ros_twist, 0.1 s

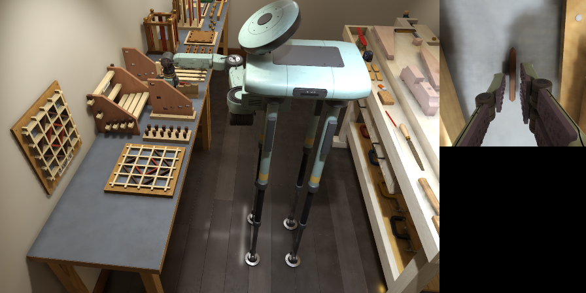R 648 -370 41, 0 0 -100, -10 -99 0, 17. Base. Camera 189 1202 1133, 8 -73 -68, -99 -11 -1

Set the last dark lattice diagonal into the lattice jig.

twist: {linear: {x: -0.001, y: -0.001, z: -0.032}, angular: {x: 0.00, y: 0.00, z: 0.00}}
gripper: {position: 0.017}
cmd_vel: {linear: {x: 0.000, y: 0.000}, angular: {z: 0.00}}
